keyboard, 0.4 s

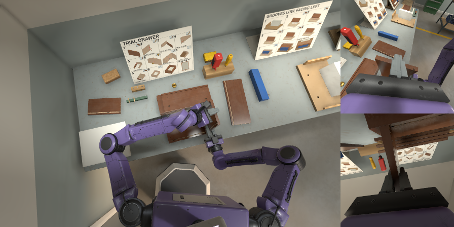R 209 1077 197, -25 8 97, -97 0 -25, 17. L 199 846 223, 77 54 33, 39 1 -92, 0. Base. Camera 2008, -1 97 24, 100 1 0

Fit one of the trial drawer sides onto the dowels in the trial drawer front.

R> z23 L> a4 r16 w1 q1
